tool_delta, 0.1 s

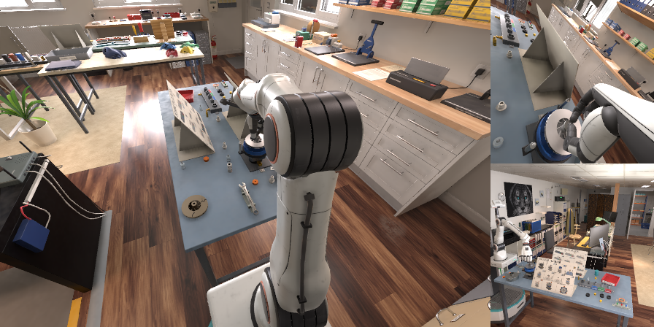R 57 532 713, 0 100 1, 48 0 88, 0, tips 25 53 154, 26 81 157, 10 64 89, -14 61 80, -32 59 72. Base. Head -22 45. Camera 689, 0 71 71, 100 0 0

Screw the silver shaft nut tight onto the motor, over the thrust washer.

R501497500499499537500t501506497i502491495m500500500r500500499l501500500 B500500500
